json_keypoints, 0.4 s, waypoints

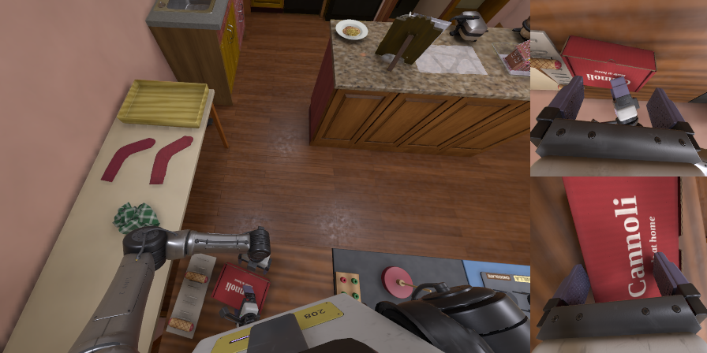R 28 131 926, 48 18 -86, 77 -56 32, 94. L 160 48 1024, -36 26 -90, -59 -81 0, 94. Base. Camera 214 -14 1806, 35 -9 -93, -26 -96 0
{"right": {"points": [-29.6, 110.2, 1028.5, -15.4, 163.0, 907.6, 71.9, 99.8, 943.5]}, "left": {"points": [202.9, 16.9, 1131.5, 126.5, 1.7, 1023.8, 193.6, 93.8, 1023.6]}, "base": [0.0, 0.0, 0.000]}

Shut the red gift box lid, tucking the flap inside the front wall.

{"right": {"points": [-31.7, 105.4, 1033.9, -18.8, 158.7, 913.0, 69.0, 95.4, 947.9]}, "left": {"points": [203.6, 15.7, 1131.4, 127.3, 0.5, 1023.8, 194.4, 92.6, 1023.5]}, "base": [-0.1, -0.2, 0.000]}
